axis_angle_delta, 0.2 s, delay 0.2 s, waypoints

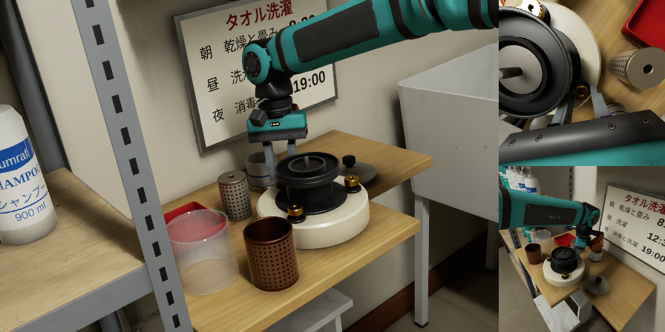R 788 54 75, -9 11 -99, 77 64 0, 32. Camera 59 667 518, 74 -54 -40, -64 -75 -16

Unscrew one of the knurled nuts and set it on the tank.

position: 0.1 0.1 0.1; rotation: 0.00 0.00 1.00 16.5; gripper: 1.5
